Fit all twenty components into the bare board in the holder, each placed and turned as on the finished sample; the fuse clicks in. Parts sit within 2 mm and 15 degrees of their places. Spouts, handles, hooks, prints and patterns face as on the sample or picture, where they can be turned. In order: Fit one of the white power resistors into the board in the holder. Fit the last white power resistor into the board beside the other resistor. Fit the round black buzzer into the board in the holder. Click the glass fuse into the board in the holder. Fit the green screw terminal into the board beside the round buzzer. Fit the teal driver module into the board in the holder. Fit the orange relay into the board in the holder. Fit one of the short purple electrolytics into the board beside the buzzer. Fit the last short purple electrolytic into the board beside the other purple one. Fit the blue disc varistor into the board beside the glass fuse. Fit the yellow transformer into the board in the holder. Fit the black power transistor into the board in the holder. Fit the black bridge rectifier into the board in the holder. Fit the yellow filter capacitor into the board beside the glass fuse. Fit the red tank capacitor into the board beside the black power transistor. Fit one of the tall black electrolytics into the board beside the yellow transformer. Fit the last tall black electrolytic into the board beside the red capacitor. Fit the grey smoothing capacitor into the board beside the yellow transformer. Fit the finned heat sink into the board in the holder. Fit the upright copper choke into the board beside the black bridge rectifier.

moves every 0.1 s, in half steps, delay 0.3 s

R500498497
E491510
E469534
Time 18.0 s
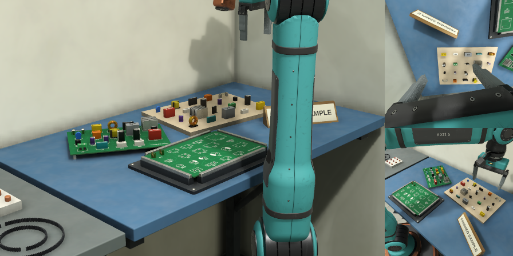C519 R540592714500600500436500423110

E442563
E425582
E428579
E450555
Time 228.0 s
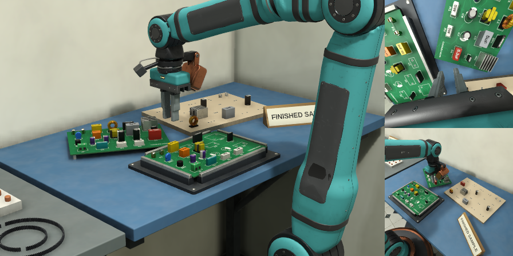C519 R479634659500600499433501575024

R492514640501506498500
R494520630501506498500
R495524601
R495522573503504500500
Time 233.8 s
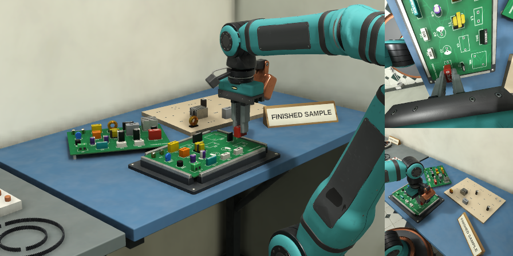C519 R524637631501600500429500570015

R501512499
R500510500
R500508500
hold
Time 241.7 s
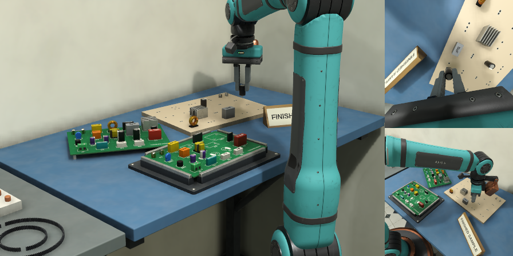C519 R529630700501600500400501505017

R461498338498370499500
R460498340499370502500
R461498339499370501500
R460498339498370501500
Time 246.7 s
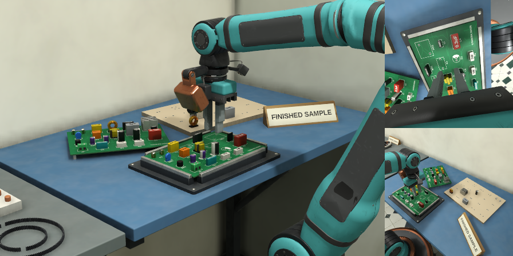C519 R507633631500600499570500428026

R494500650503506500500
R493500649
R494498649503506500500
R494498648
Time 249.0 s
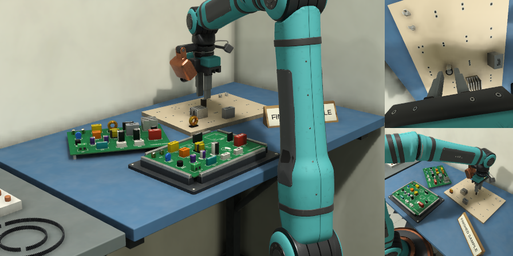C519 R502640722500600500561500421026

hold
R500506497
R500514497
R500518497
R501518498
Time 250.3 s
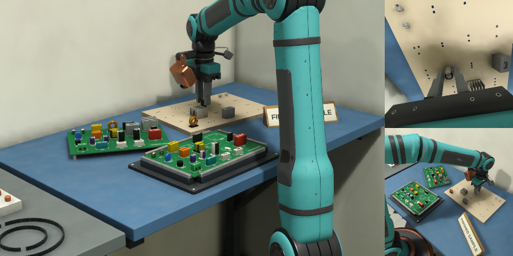C519 R502645722500600500561500421026

hold
hold
hold
R501498498501500498494
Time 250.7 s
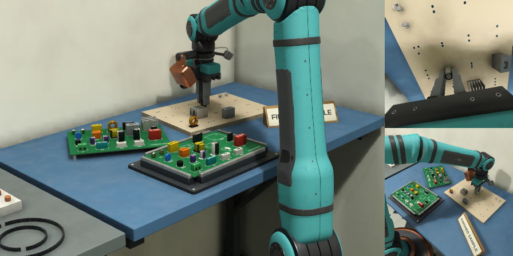C519 R502645722500600500561500421018

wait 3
R500490497
R500480497
R500460497
R502442494
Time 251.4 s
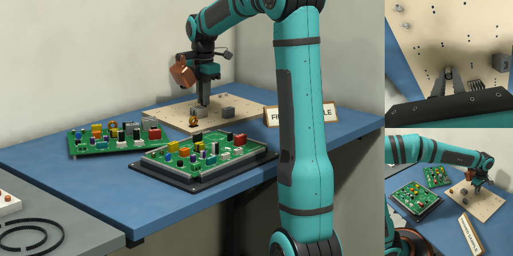C519 R502645722500600500561500421017

R503432480
R505430458500498500500
R509446423
R514462391500496500500
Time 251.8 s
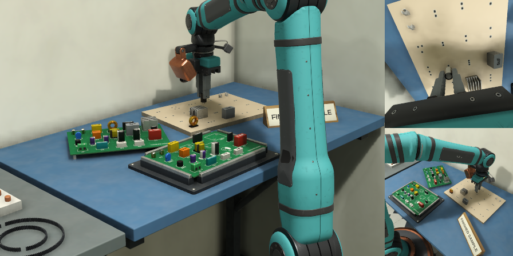C519 R502637721500600500561500421017

R518480367500496500500
R520490352499494502500
R519496346499494502500
R519498345499494502500
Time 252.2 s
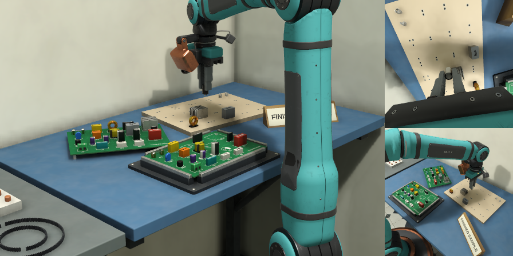C519 R504630706500600500563500422017

R519498344500494500500
R519498342500494500500
R520498343498494499500
R520498344497494500500
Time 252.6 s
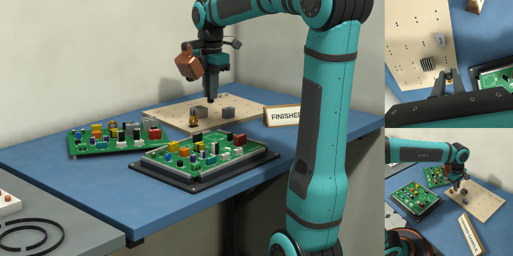C519 R507629679500600501566501424017

R520498346497494500500
R519500346499494501500
R520502352
R519504364499496501500
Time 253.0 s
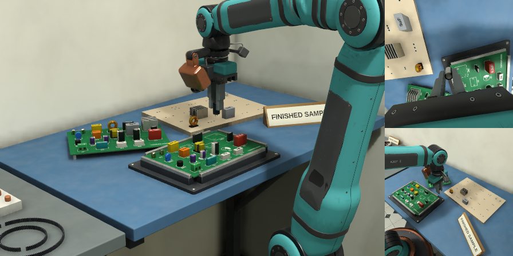C519 R510629653500600500568500427017

R515504392
R510504421497496500500
R504502456
hold
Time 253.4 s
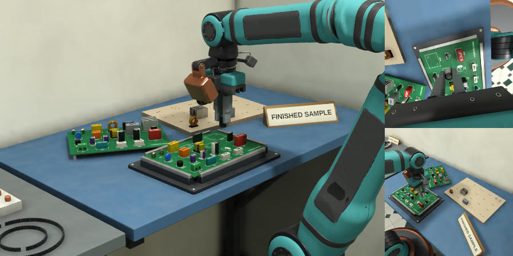C519 R514630629500600501570501429017

R500500494
hold
hold
hold
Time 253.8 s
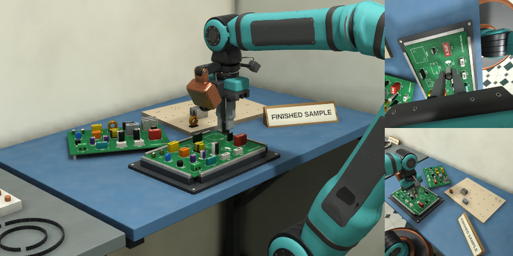C519 R514631623500600500571500430017

hold
hold
R500498503
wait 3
R500512500
R500526500
R500536500
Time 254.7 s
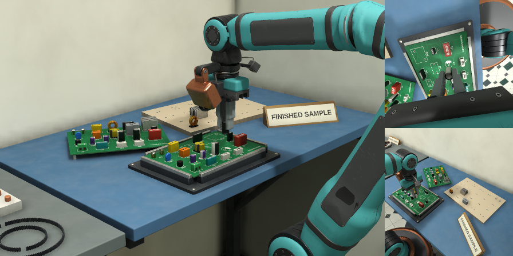C519 R514631624500600500571500430017

R501536499
R501530499
R501524499
R500520500
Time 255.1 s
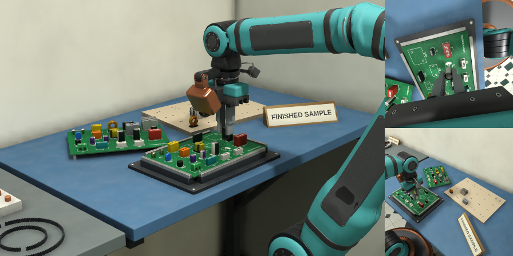C519 R514636624500600500571500430017

R500516500
R500512500
R500508500
hold
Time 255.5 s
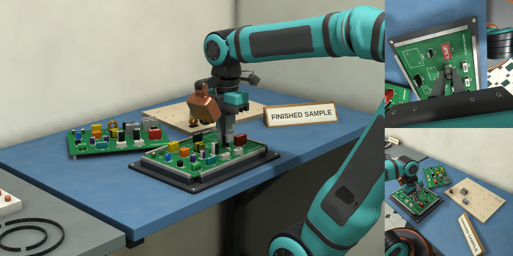C519 R514640624500600500571500430017

hold
hold
R500500500500500500510
R500500500500500500506
hold
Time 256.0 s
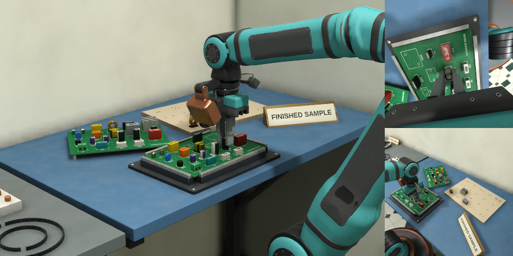C519 R514641624500600500571500430017

hold
hold
hold
R501474499
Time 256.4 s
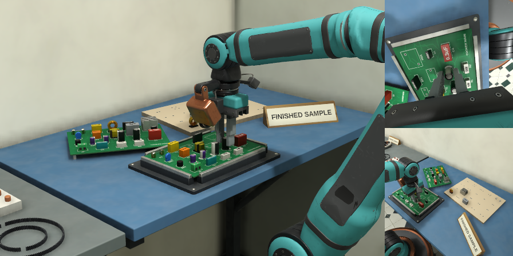C519 R514641624500600500571500430023

R503452503
R503450520501502501500
R504466541500502500505
R504480578500504500500
R509488610500506500500
R511492637501508499500
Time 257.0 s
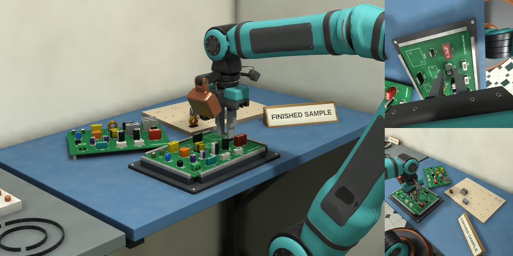C519 R514635625499600500571500429023

R513496654501508499500
R513498661501508499500
R514502665501508499500
R514504664501508499500
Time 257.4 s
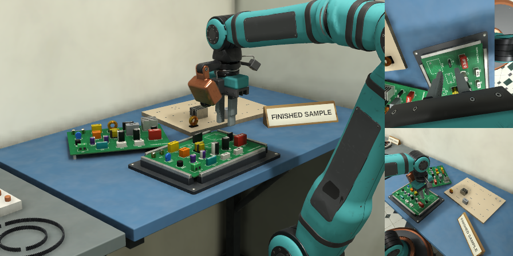C519 R515633644499600500568500427028

R515510662501508498500
R515518655
R514526642503506500500
R510530614503506500500
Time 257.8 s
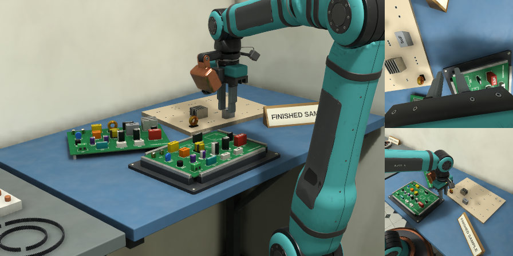C519 R517633668500600499565500424028

R506528582
R504518547
hold
hold
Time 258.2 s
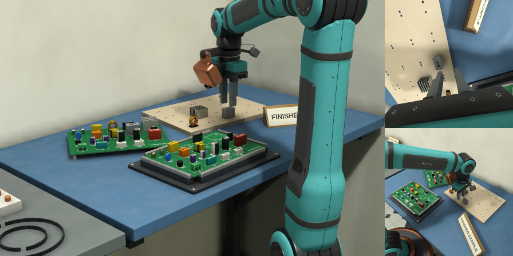C519 R520638695500600499562500421028

hold
hold
hold
R500498497
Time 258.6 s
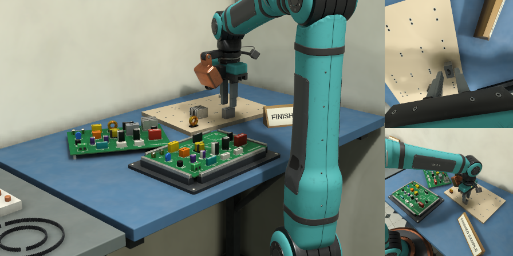C519 R520640699500600500561500421028

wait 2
R500506497
R500514497
R500518497
R500518497
R501516496
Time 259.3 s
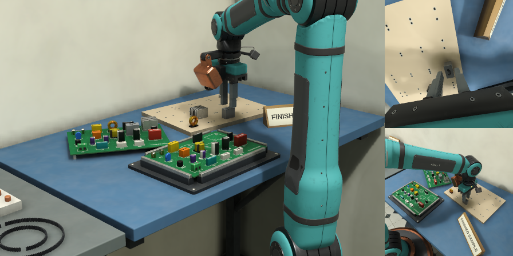C519 R520641699500600500561500421028

R501512496
R501508498
R501504498
R500502500
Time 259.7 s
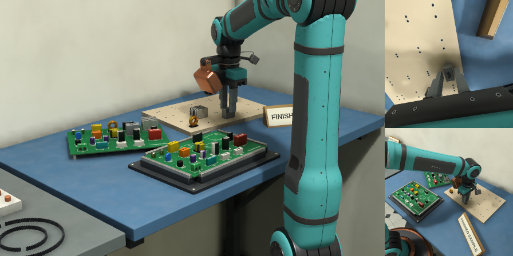C519 R520644699500600500561500421028

hold
R500498497500500500487
hold
hold
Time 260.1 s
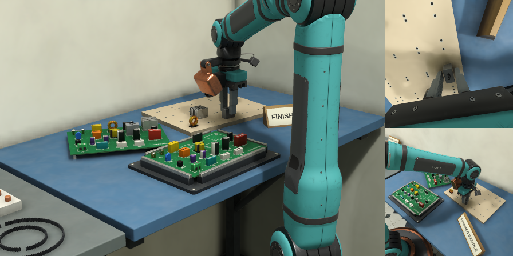C519 R520645699500600500561500421028

hold
R501498498500500500495
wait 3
R500490497
R500480497
R500460497
R501442496
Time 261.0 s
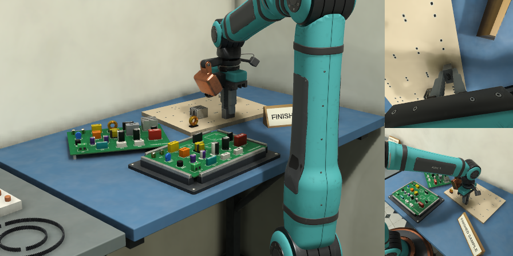C519 R520645699500600500561500421019

R498432480
R492432461
R485446428500496500500
R479462397500494500500
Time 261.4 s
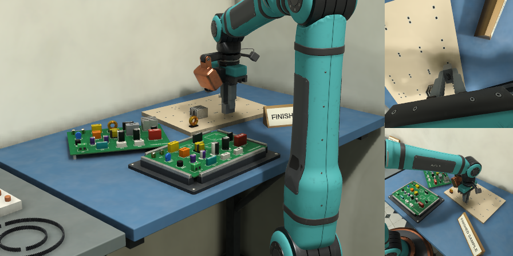C519 R520640699500600500561500421019

R475480373500492500500
R471490361500492500500
R470496354499492502500
R470498352499492502500
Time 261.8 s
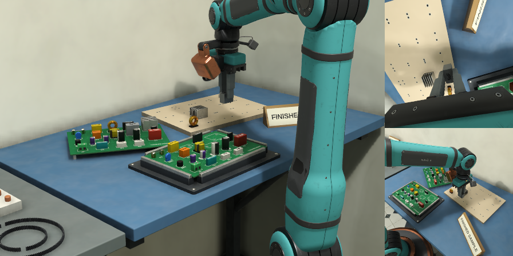C519 R517630686500600500563500422019

R469500352499492502500
R470502353499492501500
R470504360499492501500
R474504369499494501500
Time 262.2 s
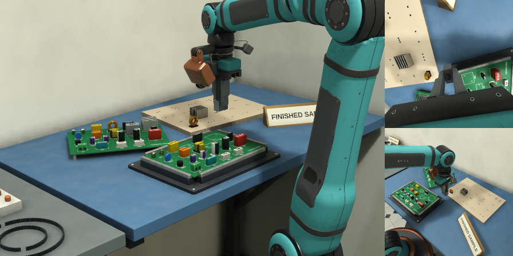C519 R512629662500600501567500425019

R480506396497494500500
R487506424
R491504458
hold
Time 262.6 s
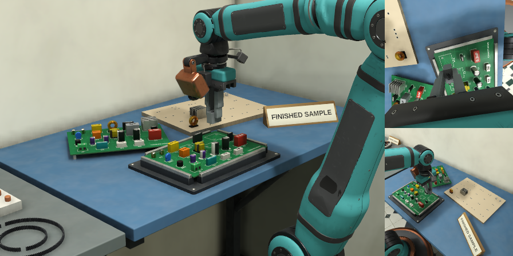C519 R507630638500600501570501428019

hold
hold
R501498499
hold
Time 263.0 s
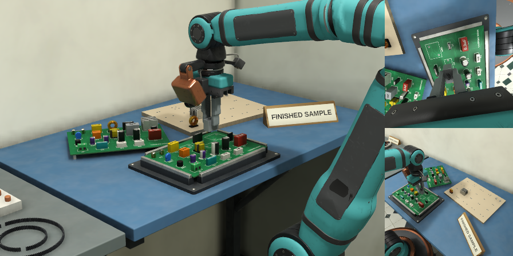C519 R505631631500600500571500429019

hold
hold
hold
R501500501
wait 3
R501512499
R501524499
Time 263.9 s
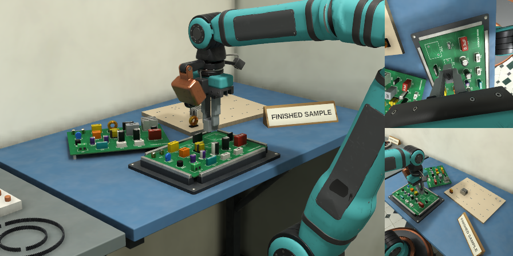C519 R505631631500600500571500429019

R501534499
R500534500
R500530500
R501526499
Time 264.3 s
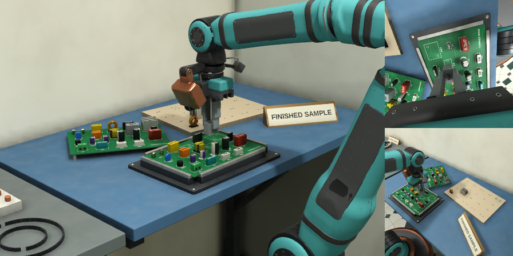C519 R505634631500600500571500429019

R501520499
R501514499
R500510500
R500508500
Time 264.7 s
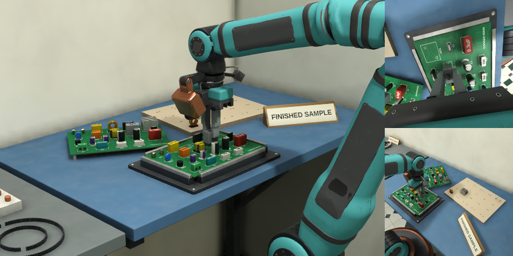C519 R505639631500600500571500429019

hold
R501502499
hold
hold
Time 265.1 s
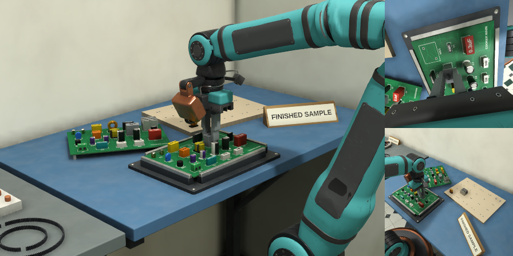C519 R505641631500600500571500429019

R501500499500500500510
R501500499500500500507
hold
hold
hold
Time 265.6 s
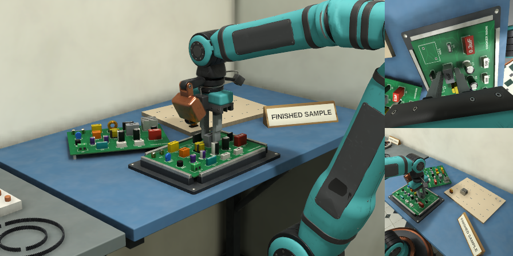C519 R505641631500600500571500429026

hold
R501474499
R500452503
R500450517
R497464540500502500518
R493480572500504500500
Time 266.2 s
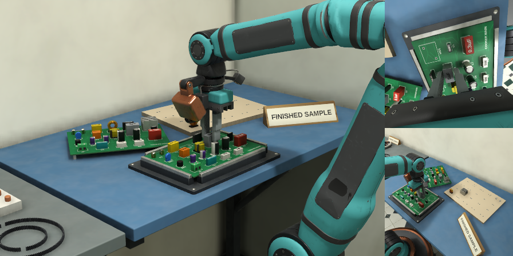C519 R505638631500600500571500429026

R489488602500506500500
R488494626500506500500
R487496640500508500500
R487498647501508499500
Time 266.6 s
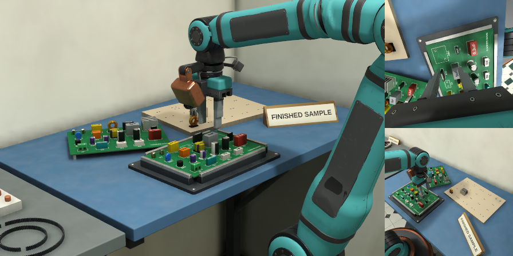C519 R504633641500600500569500428044

R486500651501508499500
R485502651503508500500
R487508648503508500500
R487516641503508500500
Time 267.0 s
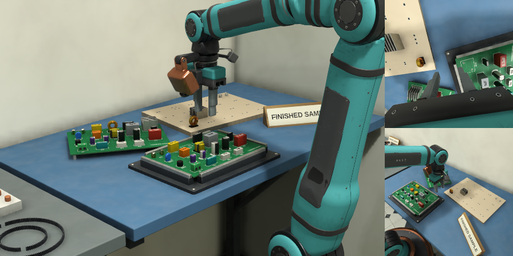C519 R502633663500600499566499425044

R487526630
R490530603500506500500
R494530575
R496518540
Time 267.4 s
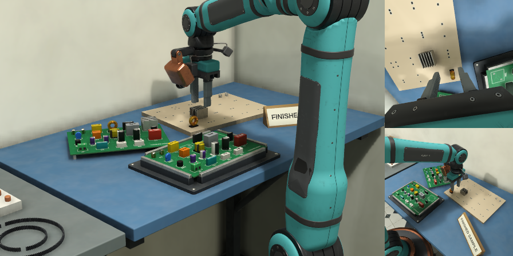C519 R499635691500600500563500422044

R499508517
R500500503503500500500
hold
hold
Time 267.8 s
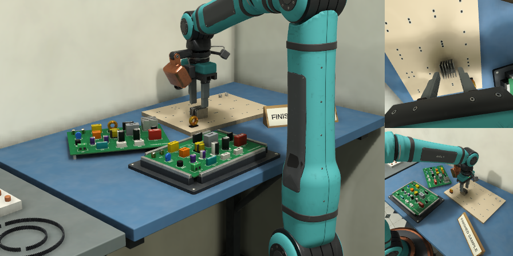C519 R498640701500600499561499421044

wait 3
R500496497
hold
hold
R500506497
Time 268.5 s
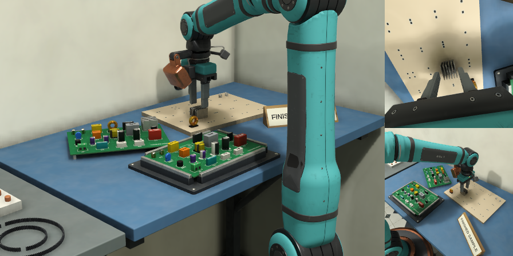C519 R498640701500600500561500421044

R500514497
R500520497
R501518498
R501514498
R501512498
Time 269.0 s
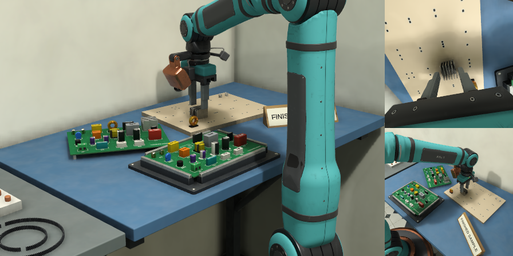C519 R498642701500600500561500421044

R500508497
R500506497
hold
hold
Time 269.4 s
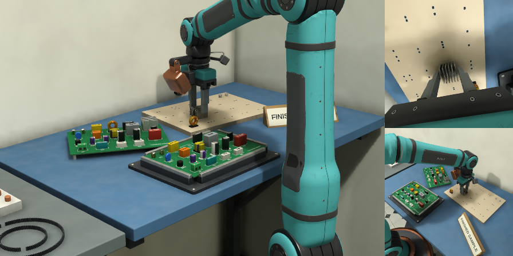C519 R498644701500600500561500421044

hold
R501496498500500500487
hold
hold
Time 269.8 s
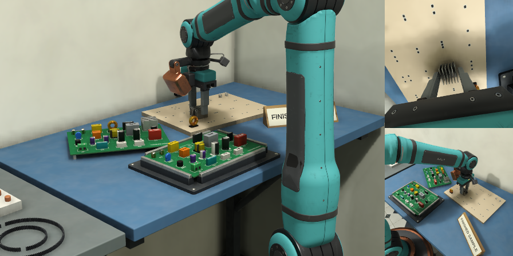C519 R498645701500600500561500421044

hold
R500498497500500500495
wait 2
R501490498
R501480498
R501460498
R501444496
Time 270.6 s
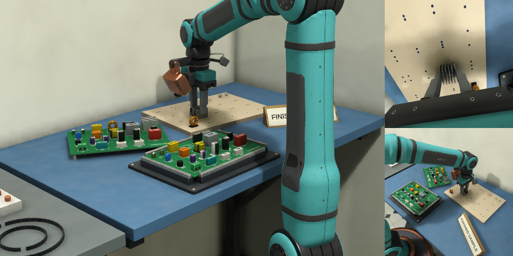C519 R498645701500600500561500421035

R505432481500498500500
R508430461500496500500
R512444429500494500500
R518462400500494500500
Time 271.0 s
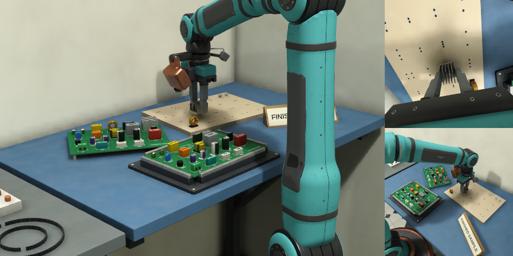C519 R498638700500600500561500421035

R523480375500492500500
R528490362500492500500
R529496357500490500500
R528500358500490500500
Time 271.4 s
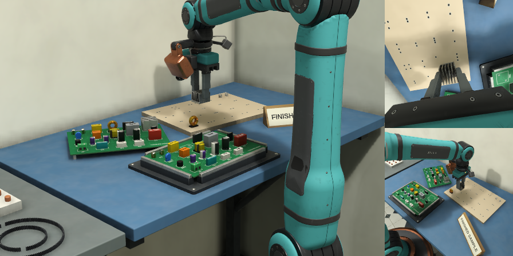C519 R500630691500600500563500423035

R526502362499492501500
R524504373499492501500
R522506397
R516506426499496499500
